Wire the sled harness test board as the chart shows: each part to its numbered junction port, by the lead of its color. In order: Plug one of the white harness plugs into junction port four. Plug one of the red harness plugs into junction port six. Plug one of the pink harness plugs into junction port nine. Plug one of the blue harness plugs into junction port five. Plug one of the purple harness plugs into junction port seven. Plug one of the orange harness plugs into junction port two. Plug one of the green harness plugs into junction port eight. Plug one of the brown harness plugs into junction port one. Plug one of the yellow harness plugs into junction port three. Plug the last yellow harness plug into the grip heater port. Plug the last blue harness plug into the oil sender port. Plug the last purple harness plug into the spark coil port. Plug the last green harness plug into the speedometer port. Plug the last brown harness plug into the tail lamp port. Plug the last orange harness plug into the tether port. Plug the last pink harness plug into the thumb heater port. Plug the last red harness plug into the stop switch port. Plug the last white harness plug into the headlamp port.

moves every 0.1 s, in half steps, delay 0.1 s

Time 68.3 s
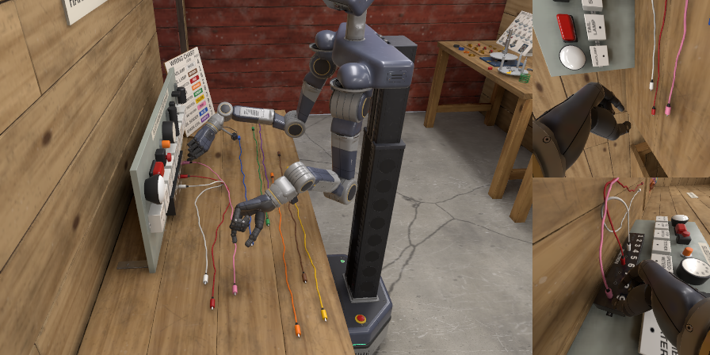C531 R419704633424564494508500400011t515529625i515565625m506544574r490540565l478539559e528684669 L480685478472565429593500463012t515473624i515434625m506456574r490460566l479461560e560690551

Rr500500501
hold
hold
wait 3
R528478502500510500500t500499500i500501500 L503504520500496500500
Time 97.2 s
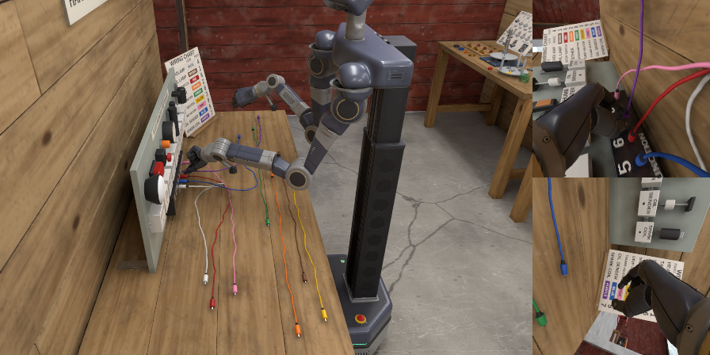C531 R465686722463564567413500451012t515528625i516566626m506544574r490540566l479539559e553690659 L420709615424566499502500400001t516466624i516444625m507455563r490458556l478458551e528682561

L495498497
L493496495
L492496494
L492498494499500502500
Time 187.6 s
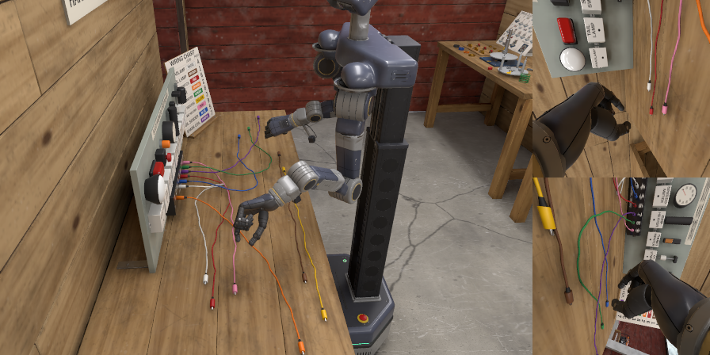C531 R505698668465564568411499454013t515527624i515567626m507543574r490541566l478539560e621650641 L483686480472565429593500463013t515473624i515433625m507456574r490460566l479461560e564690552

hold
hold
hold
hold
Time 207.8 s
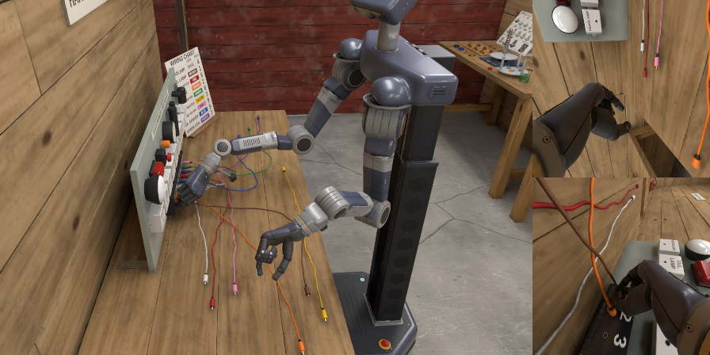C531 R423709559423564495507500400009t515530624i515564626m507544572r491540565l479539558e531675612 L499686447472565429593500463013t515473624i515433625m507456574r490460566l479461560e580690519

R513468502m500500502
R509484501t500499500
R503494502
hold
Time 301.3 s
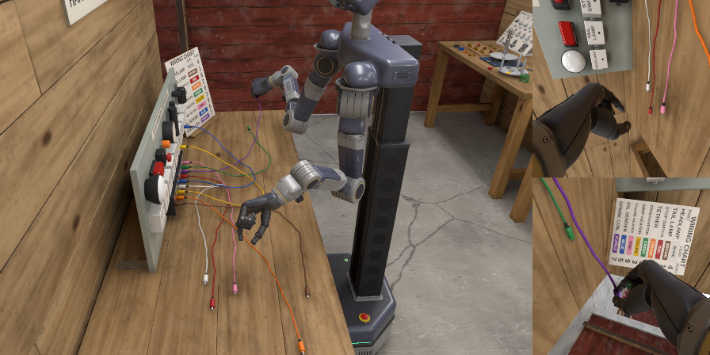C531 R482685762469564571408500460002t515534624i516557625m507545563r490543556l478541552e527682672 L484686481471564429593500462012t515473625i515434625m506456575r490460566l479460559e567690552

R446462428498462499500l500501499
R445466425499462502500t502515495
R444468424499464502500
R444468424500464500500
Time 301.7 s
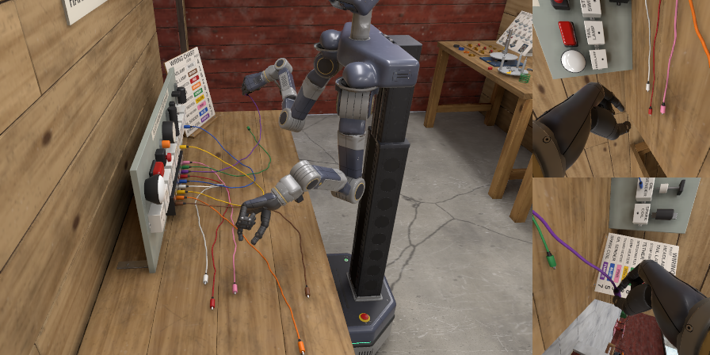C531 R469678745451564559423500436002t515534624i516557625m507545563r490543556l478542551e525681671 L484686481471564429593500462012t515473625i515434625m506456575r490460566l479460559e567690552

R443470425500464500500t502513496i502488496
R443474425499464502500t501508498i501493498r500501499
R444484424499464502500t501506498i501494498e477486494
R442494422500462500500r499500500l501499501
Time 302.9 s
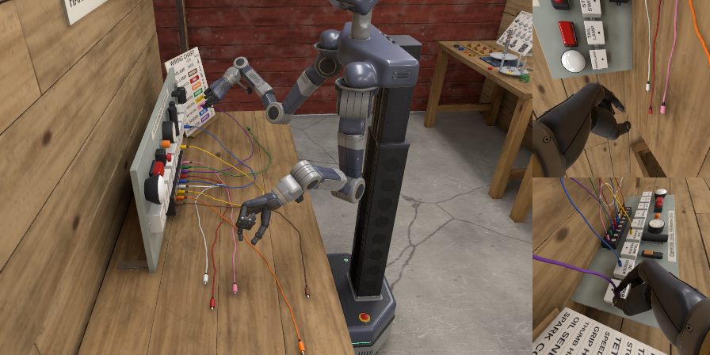C531 R427675695424565503496500400003t515534624i516558626m507545564r490542557l478541552e510671670 L484686481471564429593500462012t515473625i515434625m506456575r490460566l479460559e567690552

R454514475499480502500t501510497i501489496e471470506
R467510484502488501500t502512496i502488495r499501499l500501499
R483506490t501514496i502486495
R495502497t501509497i501492497
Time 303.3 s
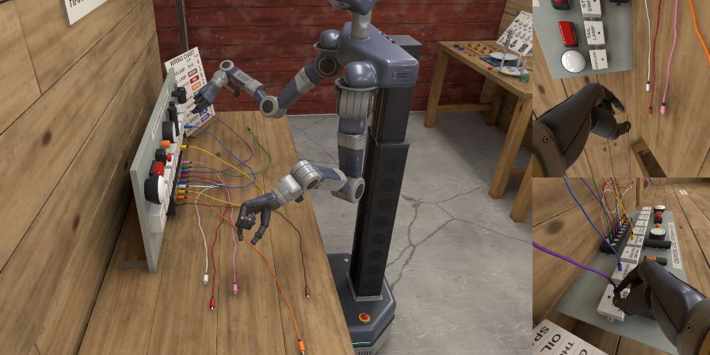C531 R418678690424564495507500400002t516534624i516557625m507545563r490543556l478542551e505666672 L484686481471564429593500462012t515473625i515434625m506456575r490460566l479460559e567690552

R500500497t501506498i501494498
Rl501499501
Rm500500501r500500501
hold
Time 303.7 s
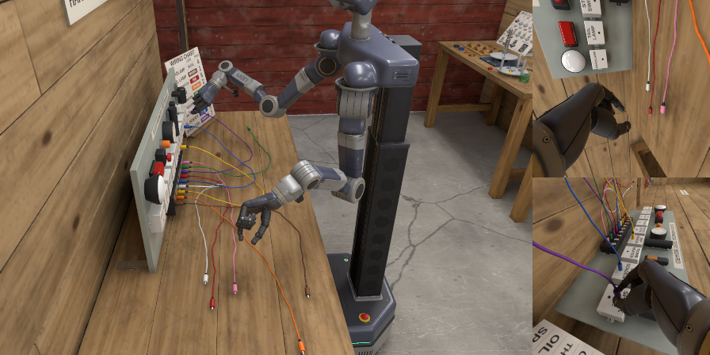C531 R418678690424564495507500400003t516533624i516558625m507545564r490543557l478541552e505666672 L484686481471564429593500462012t515473625i515434625m506456575r490460566l479460559e567690552

hold
hold
hold
R504498501
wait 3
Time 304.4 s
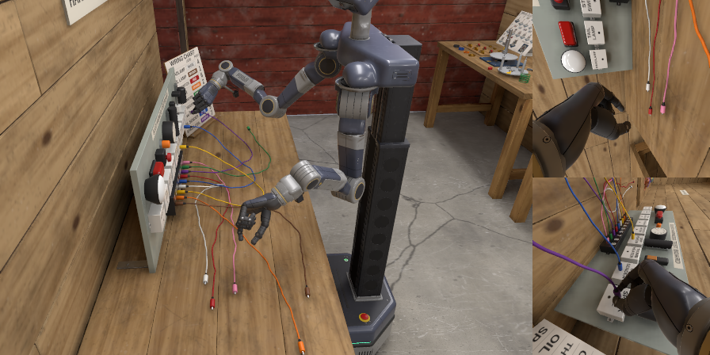C531 R418678690424564495507500400003t516533624i516558625m507545564r490543557l478541552e505666672 L484686481471564429593500462012t515473625i515434625m506456575r490460566l479460559e567690552

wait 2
R500510497500500497500
R495522497499498494500
R492524497500498493500
R494522498500500493500
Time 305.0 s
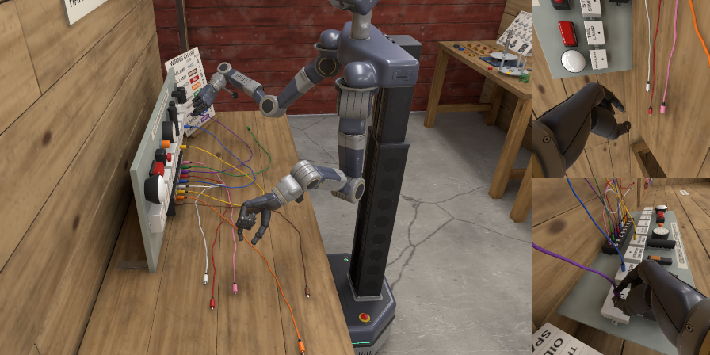C531 R417682689426567494508500400003t516533624i516558625m507545564r490543557l478541552e505665672 L484686481471564429593500462012t515473625i515434625m506456575r490460566l479460559e567690552

R494514498
R493506500
R494500501
R497500500
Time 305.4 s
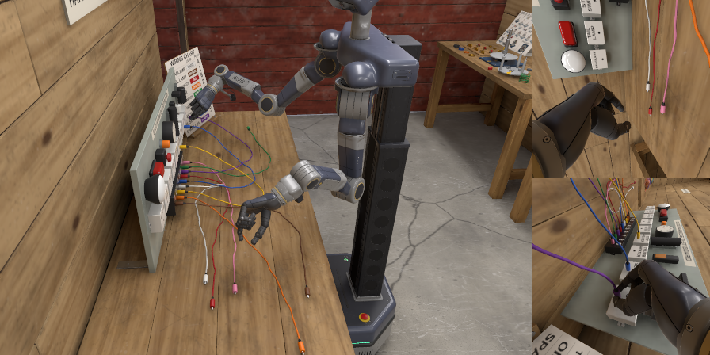C531 R415685689427568494508499400003t516533624i516558625m507545564r490543557l478541552e504664673 L484686481471564429593500462012t515473625i515434625m506456575r490460566l479460559e567690552

R498498499
R497498498
R496498499
R494496501
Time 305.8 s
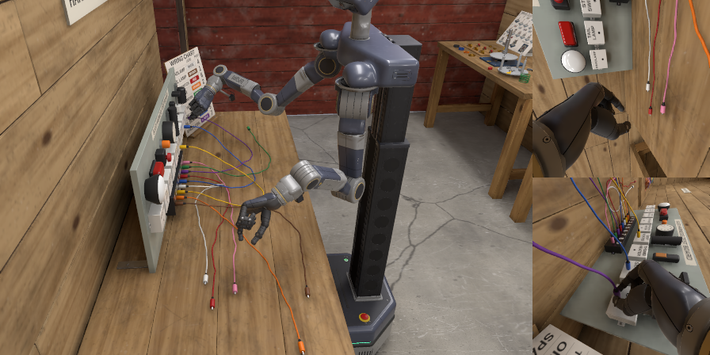C531 R414685689427568494508499400003t516533624i516558625m507545564r490543557l478541552e504663673 L484686481471564429593500462012t515473625i515434625m506456575r490460566l479460559e567690552

R493496503
R492496501t499509498i501493498
Rt499510497i501491497m500500499r500500499
R493498500t499512497i501489497
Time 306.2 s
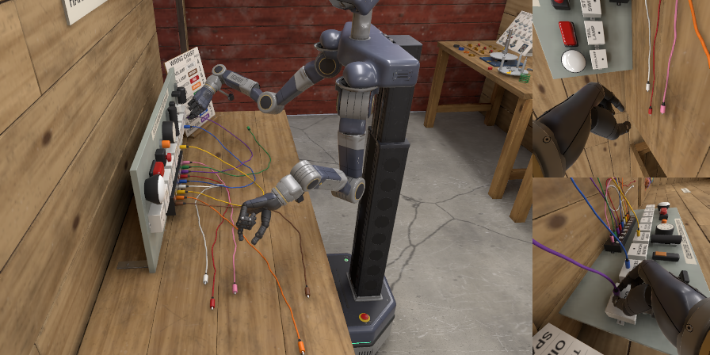C531 R413684690427568494508499400002t516534624i516558625m507545564r490543557l478541552e503662674 L485686481471564429593500462012t515473625i515434625m506456575r490460566l479460559e567690552

Rt499512496i502487496l500501499
Rt500514496i503485495
Rt500514495i503484494
hold
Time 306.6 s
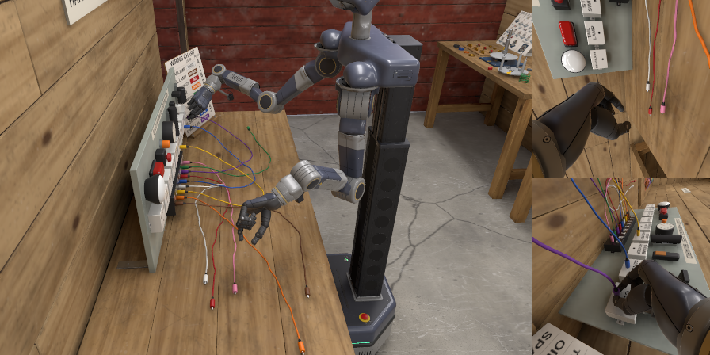C531 R413684690427569494508499400002t516534624i517557626m507545563r490543556l478542551e503662674 L485686481471564429593500462012t515473625i515434625m506456575r490460566l479460559e567690552

hold
hold
R500498500
R503498500t499511497i501489496
Rt500504499i500496499
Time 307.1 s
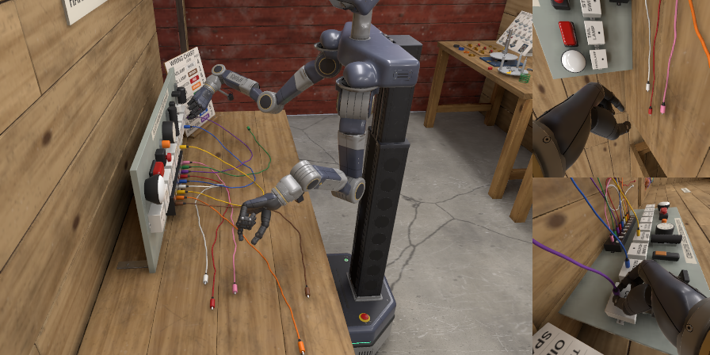C531 R413684690427568494508499400002t516534624i517557626m507545563r490543556l478542551e503662674 L485686481471564429593500462012t515473625i515434625m506456575r490460566l479460559e567690552

Rt500499500i500501500
Rt500498500i500502500
Rt500497500i500503500
hold
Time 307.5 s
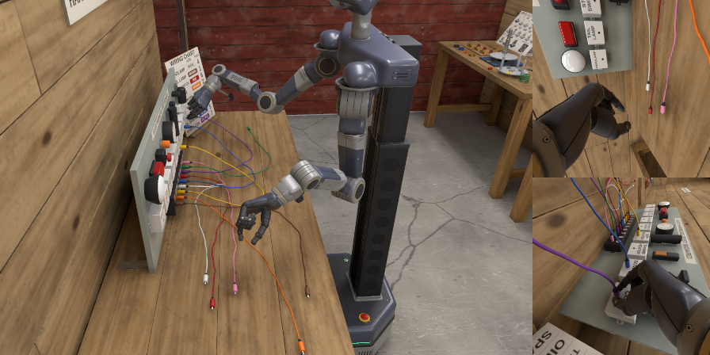C531 R413684690427568494508499400006t516532624i516560626m507545563r490543556l478542551e503662674 L484686481471564429593500462012t515473625i515434625m506456575r490460566l479460559e567690552

hold
Rt500501500i500503500m500498503r500498503l501498502
Rt499500500m500497505r500497504l500499503
Ri499502500m499499507r500498507l501498506
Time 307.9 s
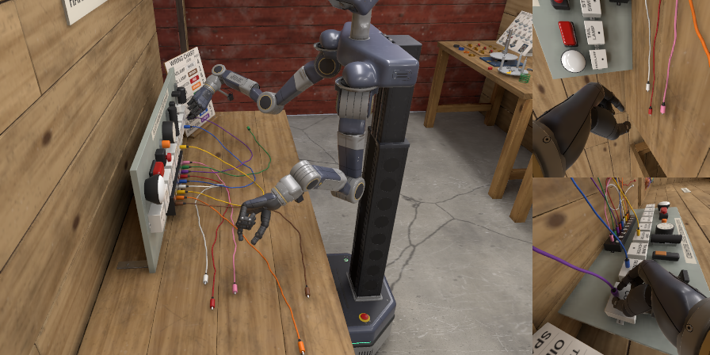C531 R413684689427568494508499400007t516531624i516563626m507543566r490541558l478541553e503662674 L484686481471564429593500462012t515473625i515434625m506456575r490460566l479460559e567690552

Rl500499504
Rm500500504r500500504
Rm500500502l500500502
R503500500m500500502r500500502
R508506503501500506500m500500502r500500502
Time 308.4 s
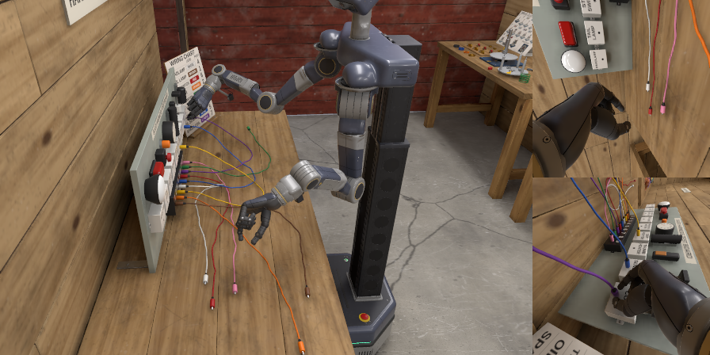C531 R413684689427568494508499400007t515531624i515564626m506543571r490540564l478540557e503663674 L484686481471564429593500462012t515473625i515434625m506456575r490460566l479460559e567690552

R514510505502502511500t500503501i500494500m500501503l501499502
R510506502500502510500
R504500501t500504500i501493499
Rt500506500i501496500
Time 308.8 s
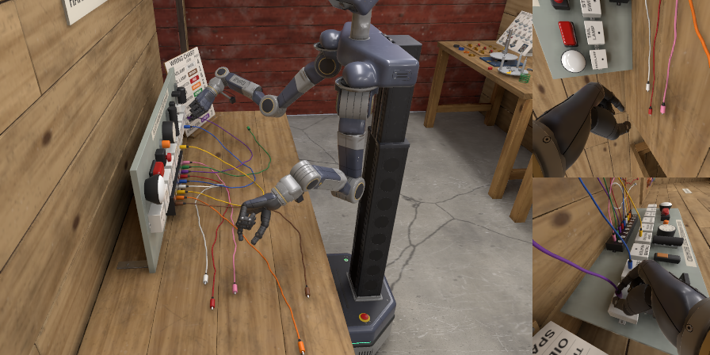C531 R414686690423564495507500400004t515533625i515560626m506543574r490540566l479539559e505666673 L485686481471564429593500462012t515473625i515434625m506456575r490460566l479460559e567690552

Rt500507498i501492498
Rt501516495i502483494m500500497r500500497l500501498
Rt502524490i504474488l501500497
Rt503525489i505474487m500500497r500500497l501500497
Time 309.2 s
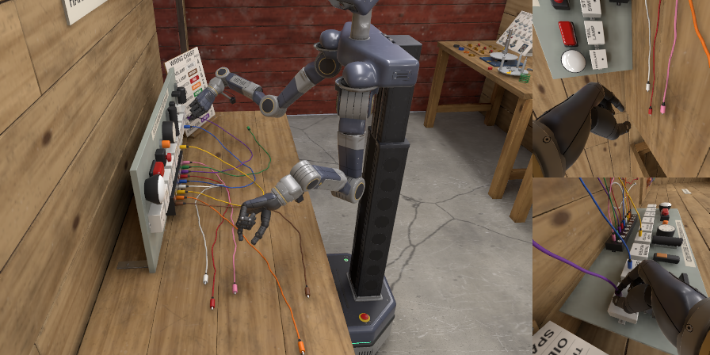C531 R414686690423564495507500400001t515535625i516558626m506544573r490540565l479539558e505666673 L484686481471564429593500462012t515473625i515434625m506456575r490460566l479460559e567690552

Rt503526489i505473487m500500497r500500497l501501497
R501498498m500500497r500500497l501500498
R498496499m500500497l500500498
R496494499i504474488m500500497r500500497l500500498
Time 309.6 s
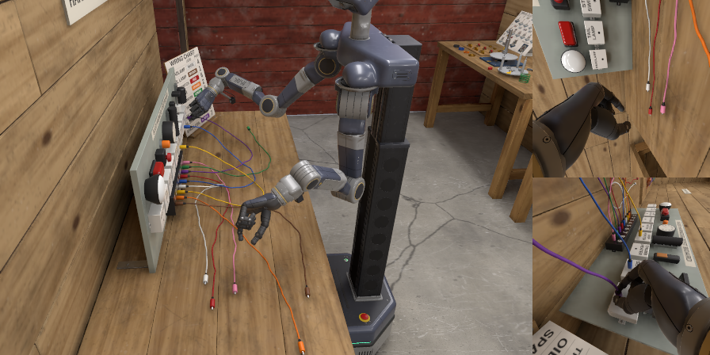C531 R414686690423564495507500400000t515535624i517557626m506544569r490540561l479540555e505665673 L484686481471564429593500462012t515473625i515434625m506456575r490460566l479460559e567690552

R492494501
R492496501t503526489m500500497r500501497l500501498
R492496501
Rm500500497r500501498l500501498
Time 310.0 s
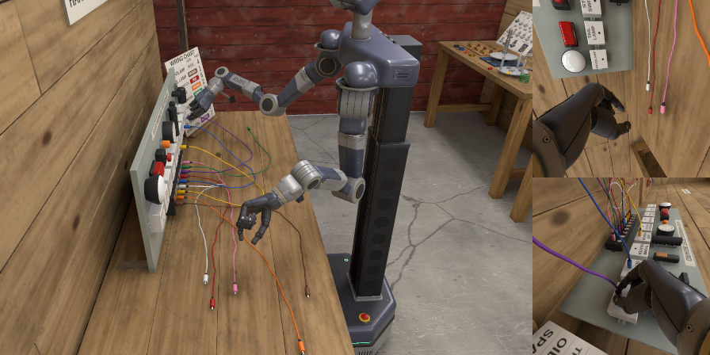C531 R414686690424564495507500400000t515536624i517558626m506544566r490540558l479540553e505665673 L485686481471564429593500462012t515473625i515434625m506456575r490460566l479460559e567690552

hold
Rt503529487i505469484m500501498r500501499l500501499
R491496499t504533484i506466481
R490496498i506465481r500502499
R486496500
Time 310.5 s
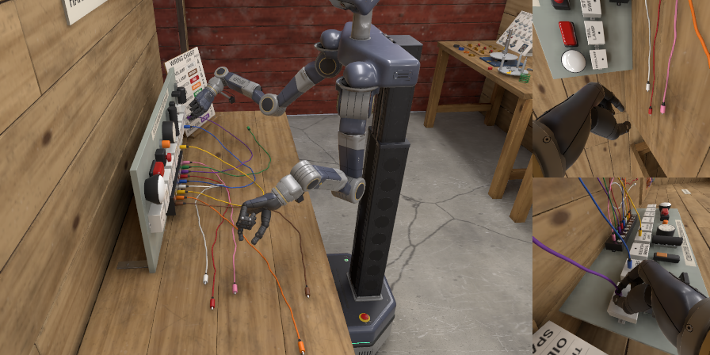C531 R414686690424565495507500400000t516536624i517557626m506545563r490542556l478541551e505665673 L485686481471564429593500462012t515473625i515434625m506456575r490460566l479460559e567690552

R483494500t504534484
R480494503
R478494504
R482494505
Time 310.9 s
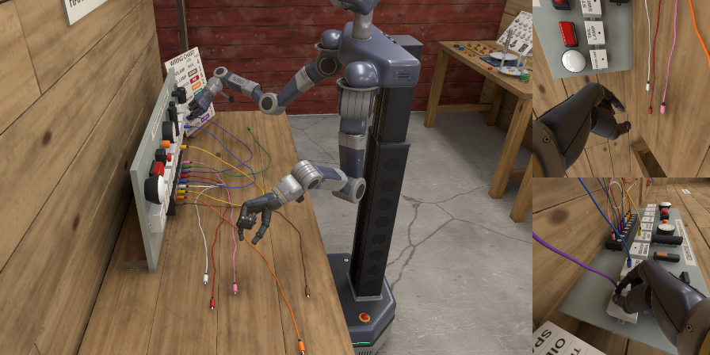C531 R412686690424565494508500400000t517537624i517558626m506545563r490543556l478541551e503663674 L485686481471564429593500462012t515473625i515434625m506456575r490460566l479460559e567690552

R482494505
R482496505
R482496505500502503500
hold
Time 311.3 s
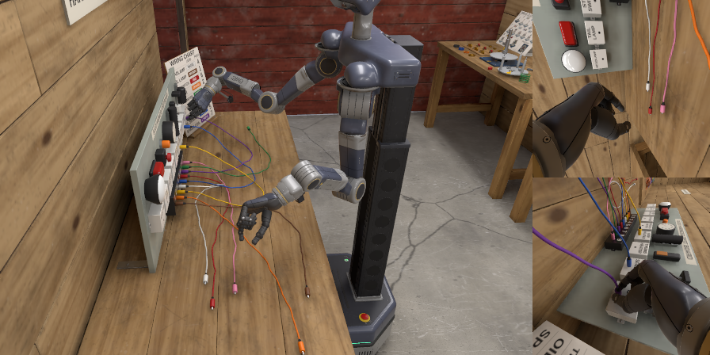C531 R412685690424565494508500400000t518537624i517559626m506545563r490543556l478541551e503663674 L485686481471564429593500462012t515473625i515434625m506456575r490460566l479460559e567690552

hold
R493498503
R503498500t500525489i504471487
Rt500509497i501490497
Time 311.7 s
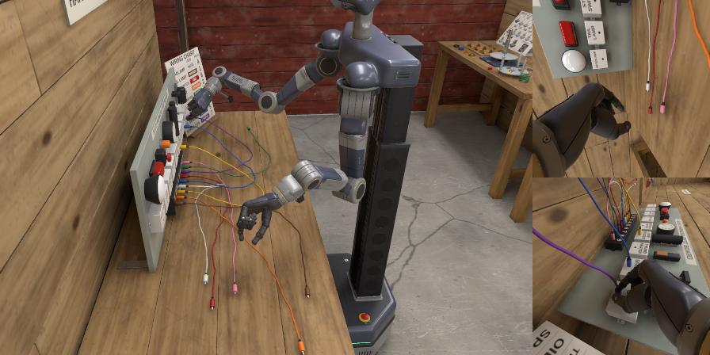C531 R412685690424565494508500400000t518537624i517559626m506545563r490543556l478541551e504664674 L485686481471564429593500462012t515473625i515434625m506456575r490460566l479460559e567690552

R500498500t501500500i500501500
Rt501498500i500502500
Rt501497500i500503500
Rt500496500i500503500
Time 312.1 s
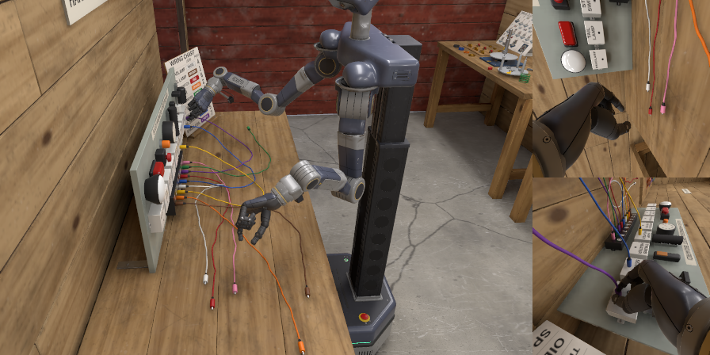C531 R412685690424564495507500400003t518535624i517562627m506545563r490543556l478541551e504664673 L484686481471564429593500462012t515473625i515434625m506456575r490460566l479460559e567690552

Rt498494500i499505499m500498503r500498504l500500503
Rt498496500i499503499m500497505r500499504l500499503
Rt498498500i499501499m500500506r500498507l501498506
Rt498499500m500500504l500499504
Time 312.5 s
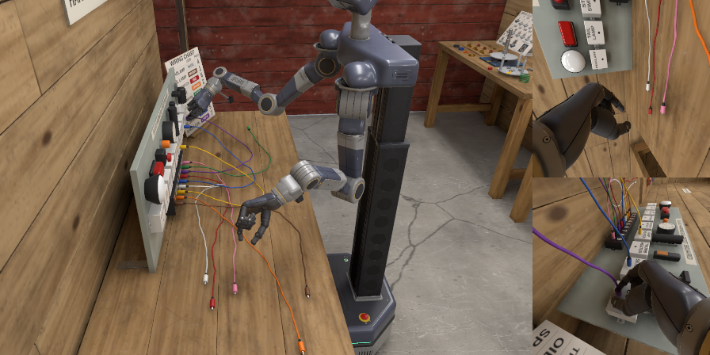C531 R412685690423564495507500400009t517530624i516566626m507542567r490542559l478541554e504664673 L484686481471564429593500462012t515473625i515434625m506456575r490460566l479460559e567690552

R503496500i499499500r499500504l500500503
R510480500t499500500m500500502r500500502l500500502
R517464500t500499500m500500502r500500502
R514470500t500499500m500500502
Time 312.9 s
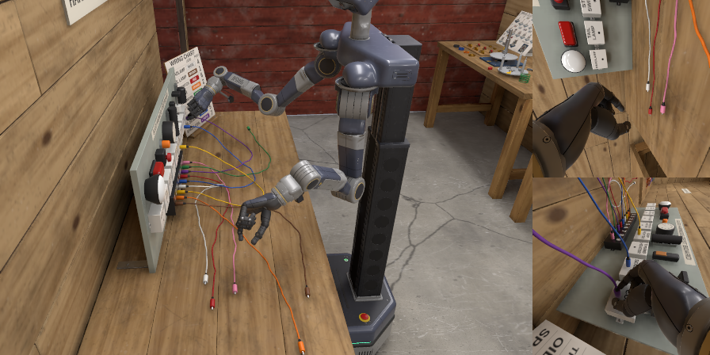C531 R413682690423564495507500400010t515529624i515565626m507543570r490541564l478540558e504664673 L484686481471564429593500462012t515473625i515434625m506456575r490460566l479460559e567690552

R507484500m500500502r500500502l501500501
Rm500500502
R503498500m500500502
Rm499500502l500499501
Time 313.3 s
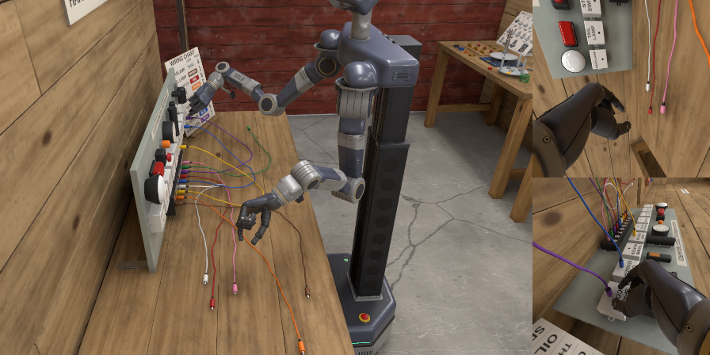C531 R414680690424564495507500400011t515528624i515565626m507543573r490541566l479540559e504664673 L484686481471564429593500462012t515473625i515434625m506456575r490460566l479460559e567690552

R503498500m499501502
R507496500500502500500t500499500i500501500
R532486503500512500500
R559478507500524500500
R573482515500532500500e545548461
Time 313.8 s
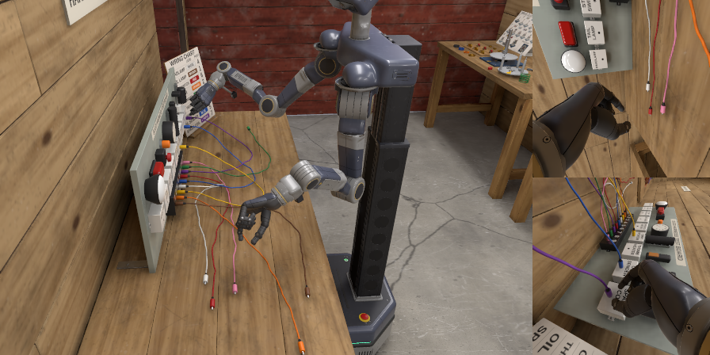C531 R419678691423564500500500400012t515528624i515566626m506544574r490541566l479539560e509669669 L484686481471564429593500462012t515473625i515434625m506456575r490460566l479460559e567690552

R576494527500534500500
R572512543500536500500
R568526556500538500500
R565532561500538500500
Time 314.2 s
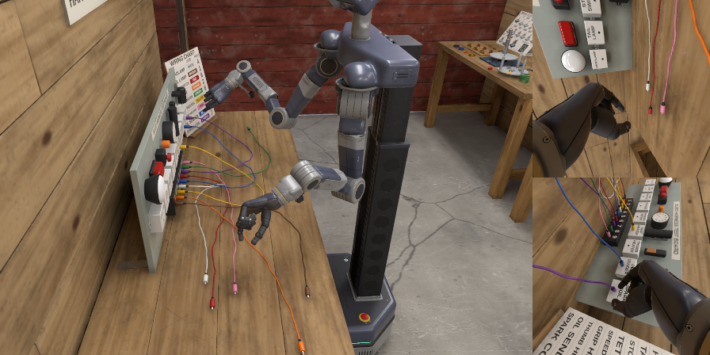C531 R435678699426564521473500404012t515527624i515566626m506544575r490541566l479539560e521679664 L485686481471564429593500462012t515473625i515434625m506456575r490460566l479460559e567690552

R565534561500536500500
R565534561500536500500
R567534562500538500500
R564534562500538500500
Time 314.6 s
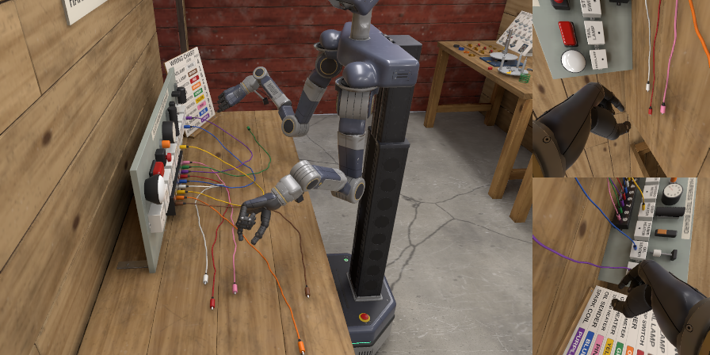C531 R450686713435564540447500415012t515527624i515566626m506544575r490541566l479539560e534685661 L484686481471564429593500462012t515473625i515434625m506456575r490460566l479460559e567690552

R564534562500536500500
R564534562502538501500
R564534562502538501500
R560534557501536498500
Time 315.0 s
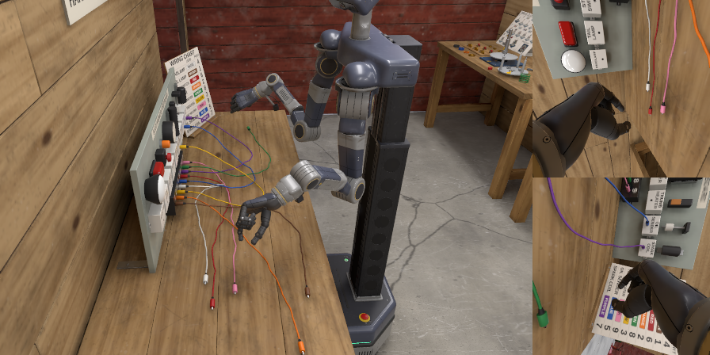C531 R464694727449564557425500433012t515527624i515566626m506544575r490541566l479539560e546689659 L484686481471564429593500462012t515473625i515434625m506456575r490460566l479460559e567690552

R554538552501538498500
R536548535500538500500
R521556519500536500500
R509554509500532500500
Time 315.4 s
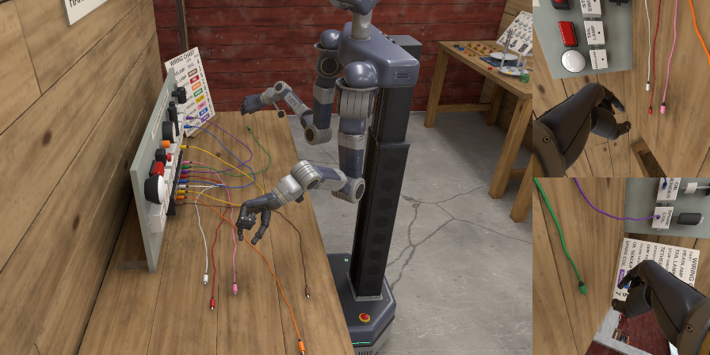C531 R475704738468565569410500457012t515527624i515566626m506544575r490541566l479539560e557690656 L485686481471564429593500462012t515473625i515434625m506456575r490460566l479460559e567690552

R500546500502526501500
R498528496502516501500
R501512498
hold
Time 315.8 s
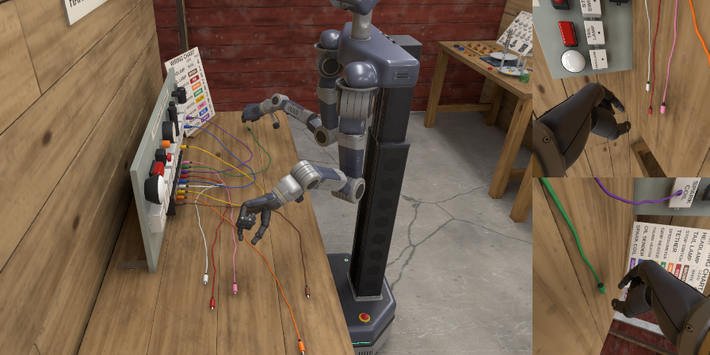C531 R475712738479564574404500473012t515527624i515566626m506544575r490541566l479539560e563690656 L484686481471564429593500462012t515473625i515434625m506456575r490460566l479460559e567690552

R502500501500500500500
hold
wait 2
R501514498
R501528498
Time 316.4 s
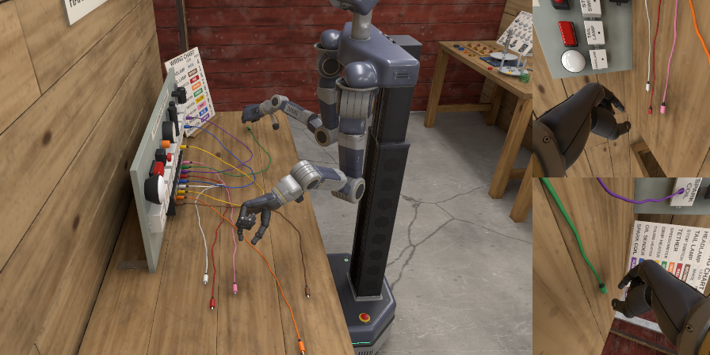C531 R475712739479564574404500473012t515527624i515566626m506544575r490541566l479539560e564690656 L484686481471564429593500462012t515473625i515434625m506456575r490460566l479460559e567690552

R503532500
R503526500
R503520500
R501516498
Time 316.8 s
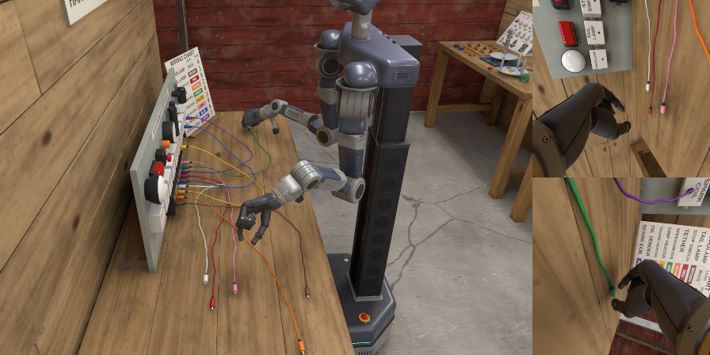C531 R476719738479564574404500473012t515527624i515566626m506544575r490541566l479539560e565690656 L485686481471564429593500462012t515473625i515434625m506456575r490460566l479460559e567690552

hold
hold
hold
R502500501t500505500i501494500
hold
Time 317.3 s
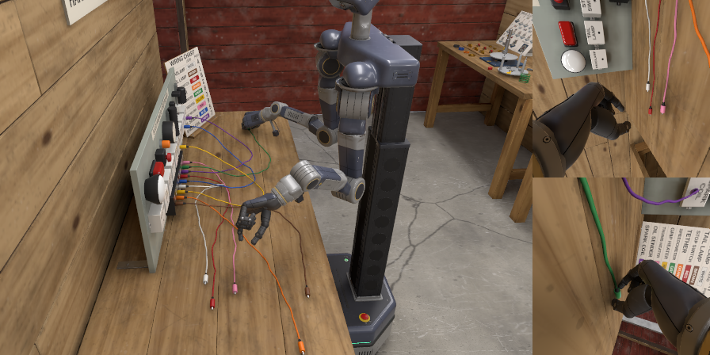C531 R475721738479564574404500473012t515527624i515566626m506544575r490541566l479539560e565690656 L484686481471564429593500462012t515473625i515434625m506456575r490460566l479460559e567690552

Rt500505500i501493500
Rt500504500i501493499
Rt500504500i501493499
Rt500502500i500496500
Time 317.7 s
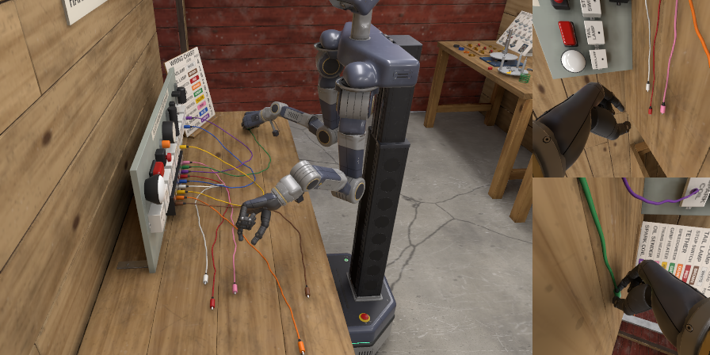C531 R475721738479564574404500473004t515533625i516559626m506544575r490541566l479539560e565690656 L485686481471564429593500462012t515473625i515434625m506456575r490460566l479460559e567690552

Rt500506498i500493498m500500499r500500499l500500499
Rt501512496i502487495m501500497r500500497l501500497
Rt502514495i503485494
Rt501508497i502491496m500500497r500500497
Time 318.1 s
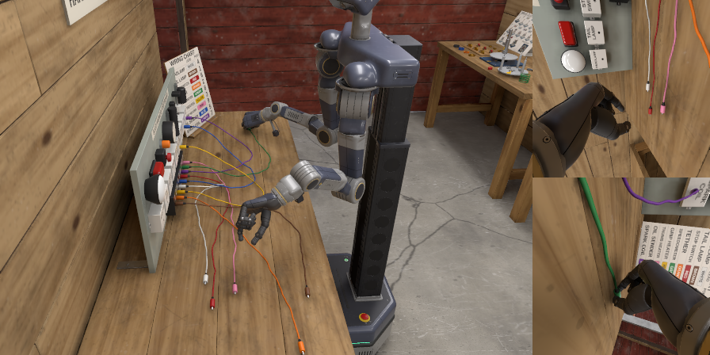C531 R475721738479564574404500473002t515534624i516558626m506544573r490541565l479539558e565690656 L485686481471564429593500462012t515473625i515434625m506456575r490460566l479460559e567690552

Rt501507498i501492497m500500497r500500497l501500497
Rt501509498i501490497m500500497
Rt501507498i501493498m500500497r500500497
Rm500500497r500500497l500500498
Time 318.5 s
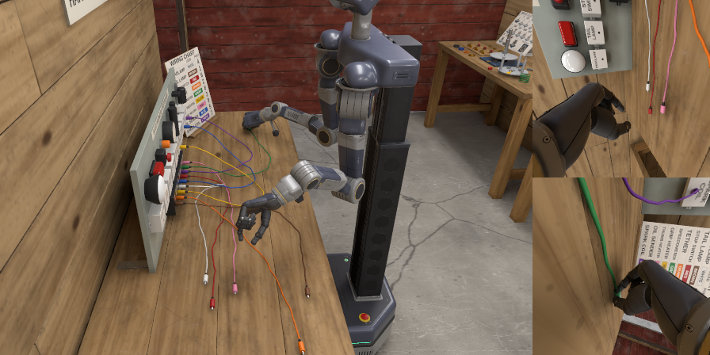C531 R475721738479564574404500473002t515533624i516557625m507544569r490540561l480539555e565690656 L485686481471564429593500462012t515473625i515434625m506456575r490460566l479460559e567690552

Rm500500497l500501498
Rm500500497r499501498
hold
R502490501500498500500m500501498r499501499l500501499
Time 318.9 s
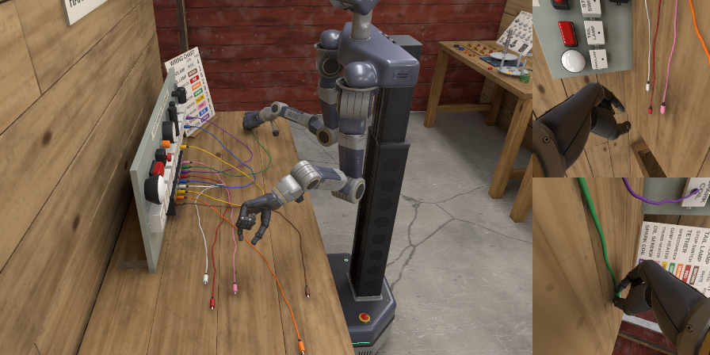C531 R475721738479564574404500473003t515533624i516558626m507544565r490541559l479540553e565690656 L485686481471564429593500462012t515473625i515434625m506456575r490460566l479460559e567690552

R502474501500496500500
R502450501500492500500
R504426501500488500500r500501499l500501500
R504408501500484500500t501508498
